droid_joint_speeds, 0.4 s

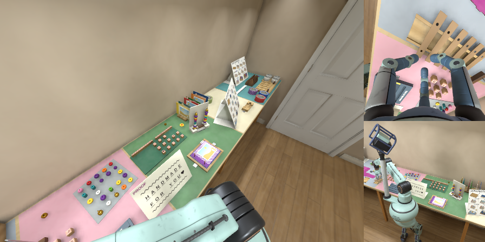R joints -67 59 60 -6 58 70, 239 614 80, 0 1 -100, 100 2 0, 29, tips 0 -22 146, 19 12 146, -19 12 146. Torso joints 302. Base. Camera 27 150 741, 51 -54 -67, -73 -69 0

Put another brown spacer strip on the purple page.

[0.00, 0.00, 0.00, 0.00, 0.00, 0.00, 0.80, 0.000, 0.000, 0.000, 0.000, 0.000, 0.000, 0.000, 0.000, 0.000, 0.000, 0.001, 0.079, 0.000]
